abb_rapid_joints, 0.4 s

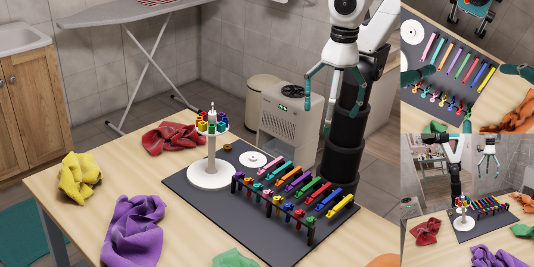R joints 117 7 -111 115 109 -65 13, 422 110 266, 0 0 -100, 8 100 0, 115, tips 0 -63 200, 56 32 200, -56 32 200. Torso joints 487. Base. Camera 1308 514 803, -61 -58 -54, -69 72 0
MoveAbsJ [117.1,7.5,-111.1,115.2,109.0,-64.7,12.9], vmax, fine, tool0;
g_MoveTo 114.7;
Set_thumb [0.0,-62.5,199.7];
Set_index [56.1,32.0,199.8];
Set_middle [-55.7,31.9,199.8];
Set_torso [487.3];
Set_base [0.0,0.0,0.0];

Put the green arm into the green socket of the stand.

MoveAbsJ [113.8,6.2,-115.3,115.9,103.6,-60.8,15.4], vmax, fine, tool0;
g_MoveTo 80.7;
Set_thumb [0.0,-43.4,199.8];
Set_index [39.8,23.0,199.8];
Set_middle [-39.5,22.9,199.8];
Set_base [0.2,0.1,0.0];
